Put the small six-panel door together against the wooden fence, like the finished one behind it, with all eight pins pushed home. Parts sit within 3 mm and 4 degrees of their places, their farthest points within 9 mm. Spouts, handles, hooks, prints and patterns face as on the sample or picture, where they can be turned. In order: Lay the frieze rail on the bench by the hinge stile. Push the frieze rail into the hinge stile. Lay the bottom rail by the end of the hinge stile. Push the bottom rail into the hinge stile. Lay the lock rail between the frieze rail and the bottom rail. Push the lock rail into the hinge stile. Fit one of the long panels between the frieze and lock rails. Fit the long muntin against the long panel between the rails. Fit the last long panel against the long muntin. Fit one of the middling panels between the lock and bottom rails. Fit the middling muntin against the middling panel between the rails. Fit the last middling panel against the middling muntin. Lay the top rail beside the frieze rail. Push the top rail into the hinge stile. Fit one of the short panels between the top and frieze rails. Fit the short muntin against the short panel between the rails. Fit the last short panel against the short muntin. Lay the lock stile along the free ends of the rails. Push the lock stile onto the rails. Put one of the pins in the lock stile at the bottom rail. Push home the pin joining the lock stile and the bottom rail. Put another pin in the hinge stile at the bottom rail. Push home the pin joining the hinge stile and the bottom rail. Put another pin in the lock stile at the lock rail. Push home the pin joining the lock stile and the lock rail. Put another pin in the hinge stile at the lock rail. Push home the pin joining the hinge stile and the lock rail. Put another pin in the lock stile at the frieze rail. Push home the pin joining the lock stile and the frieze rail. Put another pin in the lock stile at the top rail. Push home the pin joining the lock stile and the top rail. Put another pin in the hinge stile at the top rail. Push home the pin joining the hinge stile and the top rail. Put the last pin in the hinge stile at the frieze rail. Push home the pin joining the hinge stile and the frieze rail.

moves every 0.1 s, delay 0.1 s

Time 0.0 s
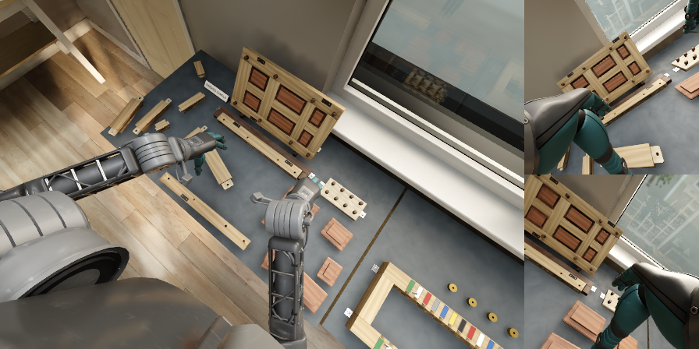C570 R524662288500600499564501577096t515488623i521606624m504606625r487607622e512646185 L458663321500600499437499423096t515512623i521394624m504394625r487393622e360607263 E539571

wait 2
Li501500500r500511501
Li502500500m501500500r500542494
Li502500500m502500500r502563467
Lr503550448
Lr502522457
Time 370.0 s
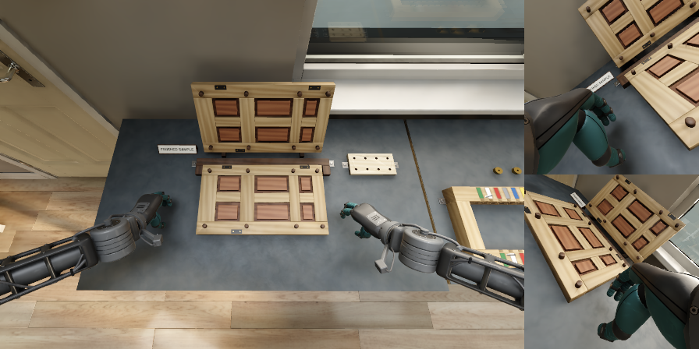C569 R566677278500600501451499587049t515514624i524577625m506578625r490540566e640576214 L422677287500600495499495400050t515486624i523421625m506421625r490459566e356581220 E500569

R460501499500481501500i500501500r500500501e493512528 L533501511499500500500
R460501498500481500500r500500501 L533502510498500500500
R460501499500481500500 L533502511498500500500
R460502499500481500500 L533501511498500500500
R460501499500482501500 L533501510498500500500
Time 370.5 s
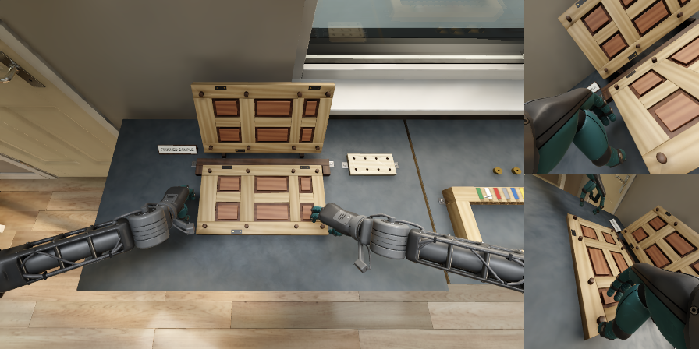C569 R544678277499600500424499565046t515517624i524577625m506577625r490540566e636583229 L440678293500600492499492400050t515486624i523421625m506421625r490459566e362593233 E500569

R460501499500482501500e481507539 L534501510498501500500
R460501499500481500500 L534502510
R460501500500481500500 L532502511499500500500e522516524
R460501499500481500500 L529502509498500500500e522512523
R461501499501482501500 L526502508
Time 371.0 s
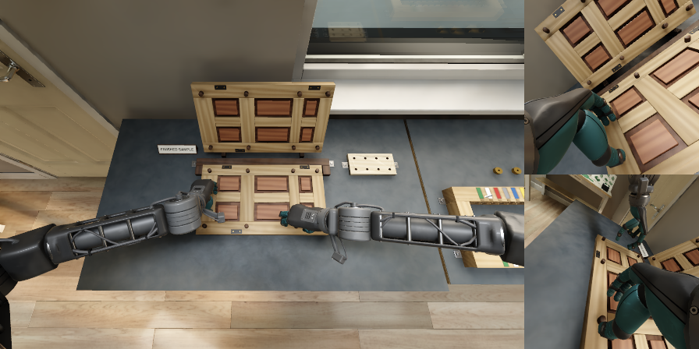C569 R522678277498600500406498535046t515516624i524577625m506577625r490540566e625587250 L458679298500599489499489401050t515486624i523421625m506421625r490459566e373604246 E500569

R464502499501483501500 L521504507499500500500
R470505499500486500500 L517505505
R479508500500490500500 L513505504499500500500
R487508500500494500500 L510504503
R495505499 L505503501
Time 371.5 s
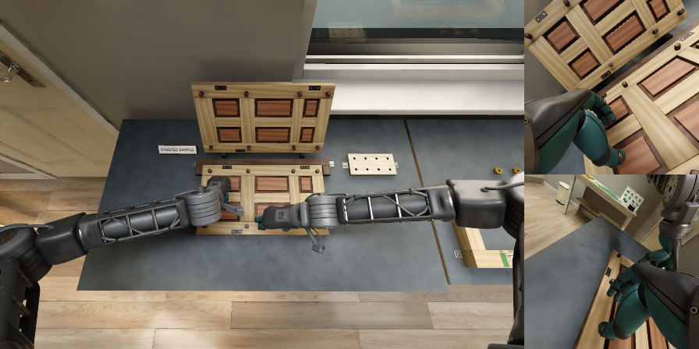C569 R506681277498600500400498509046t515516624i524577625m506577625r490540566e608586268 L468681301499599486499486401050t515486624i523421625m506421625r490459566e383609253 E500569

hold
hold
hold
R499506501 L500506500
R499512501 L500512500
R500513500 L500514499
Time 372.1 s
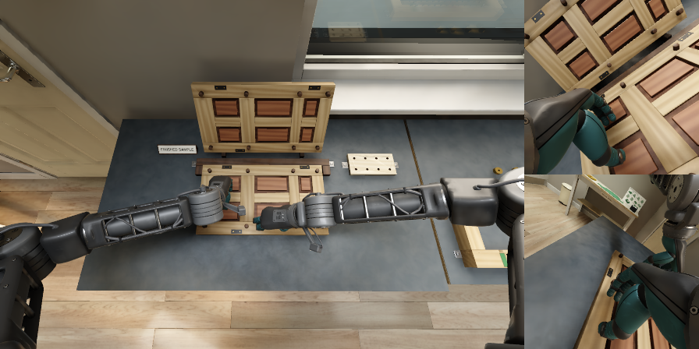C569 R505683277498600500400498508046t515516624i524577625m506577625r490540566e606587270 L469683301499599486499486401050t515486624i523421625m506421625r490459566e384610254 E500569

R501511500 L500511499
R502508500 L499508499
R502506500 L499506498
R502507499
L499505496
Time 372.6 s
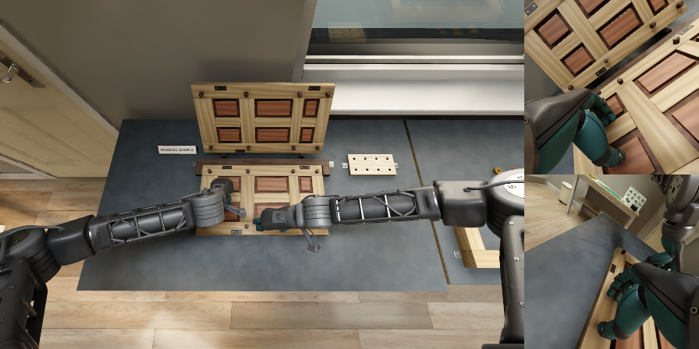C568 R505687277498600500400498509046t517516624i524577625m506577625r490540566e605589270 L469687301500599487499487401049t515486624i523421625m506423624r490459566e385612253 E500569

Rt498500501 Lm500497502
Rt497500501
Lm500496503
L499505495
Rt496500500 L499506494m500495503
L499507493m500495503
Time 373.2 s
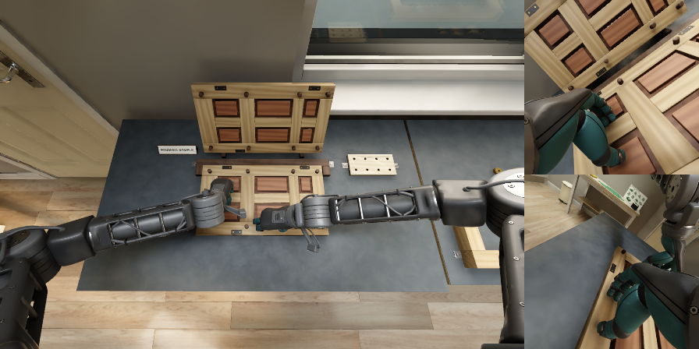C568 R505687277499600500400499509046t516516625i524577625m506577625r490540566e605589270 L469687301500599488499488401049t515486624i523421625m506422624r490459566e385612252 E500569

L499507492m500495503
Lm500495503
Rt495500500 Lm500495503
Rm501500500 L499508494
hold
Rt495500500
L499508493
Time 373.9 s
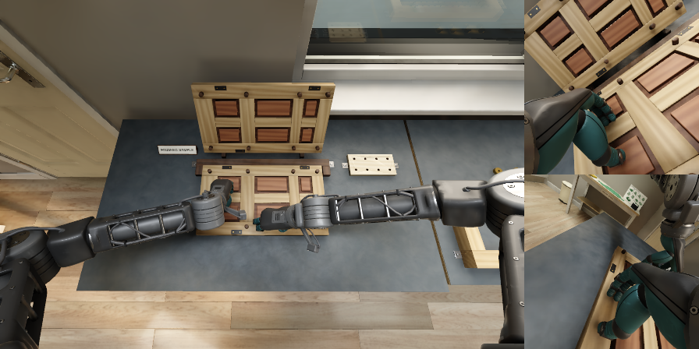C568 R505687277499600500400499509046t516516624i524577625m507577625r490540566e605589270 L469687300499599489499489401050t515486624i523421625m506421625r490459566e384613252 E500569

hold
Rt494500500 L499508492
L499507492
Rm499501500
Lm501498502
